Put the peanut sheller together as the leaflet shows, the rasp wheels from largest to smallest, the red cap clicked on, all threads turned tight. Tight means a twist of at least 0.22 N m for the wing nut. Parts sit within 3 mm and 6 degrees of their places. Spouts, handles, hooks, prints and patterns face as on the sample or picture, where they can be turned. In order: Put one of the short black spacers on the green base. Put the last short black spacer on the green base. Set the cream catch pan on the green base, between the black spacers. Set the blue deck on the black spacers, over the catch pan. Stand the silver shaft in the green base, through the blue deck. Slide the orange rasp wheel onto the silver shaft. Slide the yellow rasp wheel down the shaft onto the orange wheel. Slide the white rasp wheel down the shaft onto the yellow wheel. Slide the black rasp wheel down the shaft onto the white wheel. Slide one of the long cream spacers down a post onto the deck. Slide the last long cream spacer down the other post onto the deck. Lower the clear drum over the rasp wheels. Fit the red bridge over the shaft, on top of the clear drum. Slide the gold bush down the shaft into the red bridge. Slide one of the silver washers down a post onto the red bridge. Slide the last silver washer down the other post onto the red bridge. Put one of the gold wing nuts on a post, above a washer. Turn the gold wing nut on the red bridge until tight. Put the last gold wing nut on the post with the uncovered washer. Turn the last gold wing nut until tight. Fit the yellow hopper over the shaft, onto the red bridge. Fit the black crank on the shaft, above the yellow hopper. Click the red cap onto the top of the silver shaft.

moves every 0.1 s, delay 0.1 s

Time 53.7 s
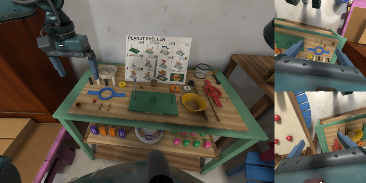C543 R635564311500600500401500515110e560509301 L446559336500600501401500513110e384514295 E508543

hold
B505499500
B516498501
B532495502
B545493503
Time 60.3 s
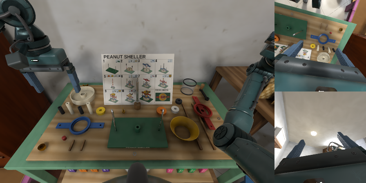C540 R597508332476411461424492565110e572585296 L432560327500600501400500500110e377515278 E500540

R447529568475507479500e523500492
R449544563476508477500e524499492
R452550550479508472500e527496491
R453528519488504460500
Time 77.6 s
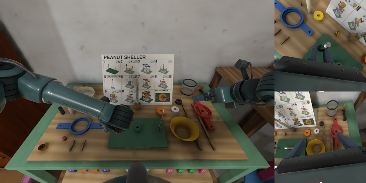C540 R568579341488573567598500518110e629539253 L469617335473582551588500548019e417539312 E500540

L500520500500500500500
L500511500
L500505500
L500501500
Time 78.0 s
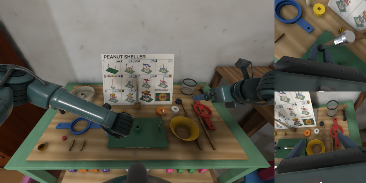C540 R568579341488573567598500518110e629539253 L469622335473582551588500548019e418542312 E500540

hold
hold
L500501500500500500511
hold
L500500500
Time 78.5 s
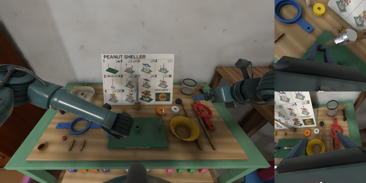C540 R568579341488573567598500518110e629539253 L469622335473582551588500548028e418542312 E500540

hold
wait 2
L502494496
L504487492
L504481487
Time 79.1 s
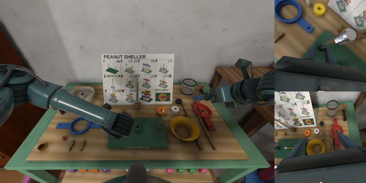C540 R568579341488573567598500518110e629539253 L469620334473582551588500548030e418541312 E500540

L500480484500502500500
L483486483499508500500
L465493486499513500500e457483484
L456497496499514500500
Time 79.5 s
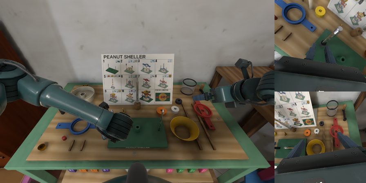C540 R568579341488573567598500518110e628539253 L465613327477582552591500541030e408536309 E500540

L454497509499514500500
L454497517499513500500e440492458
L454497521500511500500e443503452
L454498522500510500500e452511450
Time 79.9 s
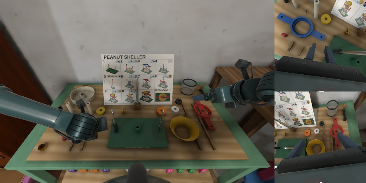C540 R568579341488573567598500518110e629539253 L445612331488583555598500522030e383533291 E500540

L453500522500509500500e461511451
L452500522501507500500e470509455
L452501522501505501500
L453502521501505501500
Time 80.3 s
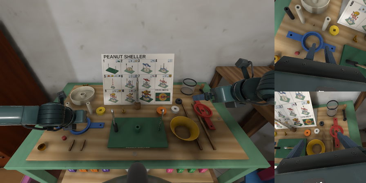C540 R568579341488573567598500518110e629539253 L425612341494583556599500510030e369536272 E500540

L453502521501505500500e487506472
L453502521501504500500
L453502521500504500500
L456501520500504501500
